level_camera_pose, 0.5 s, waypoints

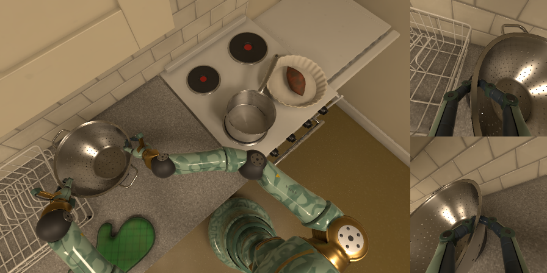R -257 584 176, -77 36 53, 64 41 65, 0, tips 0 -5 96, 0 4 96. L -435 584 47, -48 63 61, 70 -15 70, 0, tips 0 5 96, 0 -2 96. Camera 761, -2 95 31, 100 2 0
R436646294423536553564541565000t500500500i500500500 L391646262452563561570485570000t500500500i500500500

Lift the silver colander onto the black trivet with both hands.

R432647293422536552563542566000t500524481i500469471 L388647260451563560569485571000t500477483i500530471
